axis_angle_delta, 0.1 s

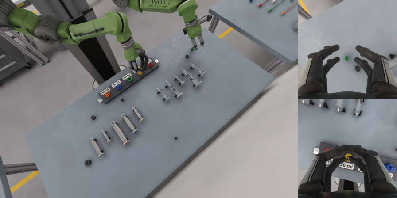R 438 133 69, 37 10 -92, 26 -97 0, 0, tips 18 -7 142, 18 4 141, -18 11 145, -18 -12 146. L 501 482 67, 22 36 -91, 86 -50 1, 40, tips 18 28 146, 18 -28 147, -18 -28 146, -18 28 147. Base. Camera 820 -66 675, -33 18 -93, 61 79 -7

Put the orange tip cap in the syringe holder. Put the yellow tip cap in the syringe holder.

right position: 0.0 -0.2 0.0; thumb: 0.0 0.9 -0.5; index: 0.0 -1.4 -0.8; middle: 0.0 -2.5 -1.4; ring: 0.0 2.6 -1.4
left position: 0.0 -0.2 0.0; gripper: 4.0; thumb: 0.0 0.0 0.0; index: 0.0 0.0 0.0; middle: 0.0 0.0 0.0; ring: 0.0 0.0 0.0
base: 0.0 0.0 0.0
